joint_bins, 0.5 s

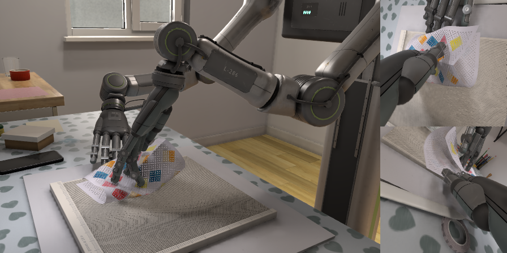R joints 42 3 47 56 -69 -83, 742 -48 722, 13 21 -97, 17 96 23, 35, tips 66 124 89, 32 170 115, 5 183 121, -21 172 116, -47 143 105. L joints 41 0 79 2 -107 -24, 676 177 821, -34 36 -87, -74 47 48, 11, tips 67 -123 89, 31 -167 120, 5 -137 147, -21 -172 116, -47 -146 101. Torso joints 738. Camera 928 765 1106, -42 -86 -30, -90 43 3

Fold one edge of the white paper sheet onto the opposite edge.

129 128 127 128 128 128 46 128 128 128 128 128 128 128 128 128 128 128 128 128 128 128 127 128 124 128 132 128 26 128 128 128 128 128 128 128 126 128 128 128 128 128 128 128 128
